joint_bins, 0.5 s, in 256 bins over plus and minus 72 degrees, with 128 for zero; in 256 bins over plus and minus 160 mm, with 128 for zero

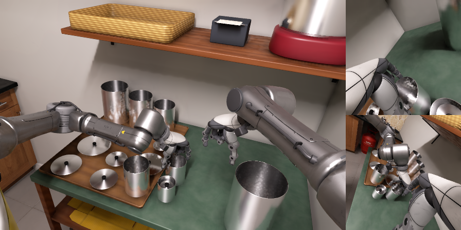R joints 94 52 -75 101 116 -55 -22, 630 -30 275, 0 0 -100, 7 100 0, 57, tips 11 1 134, 16 101 135, 7 47 80, -11 43 71. L joints 50 49 -57 117 35 -79 65, 650 155 92, 0 0 -100, -99 14 0, 63, tips 10 3 134, 16 -104 136, 7 -47 80, -11 -44 71. Torso joints 749. Base. Camera 153 -344 733, 58 62 -52, 75 -66 5

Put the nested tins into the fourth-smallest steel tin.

125 128 125 134 122 133 132 137 128 128 128 128 128 128 128 128 128 128 128 128 132 136 133 134 142 133 113 136 128 125 128 128 130 128 128 128 128 128 128 128 128 128 128 128
